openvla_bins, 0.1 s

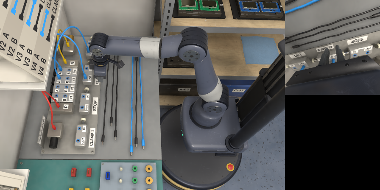R -184 -81 1165, -12 47 87, 3 88 -47, 23. Base. Camera 1073, 4 -48 -88

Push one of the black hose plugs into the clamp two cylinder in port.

132 122 134 130 126 108 54 128 128 128
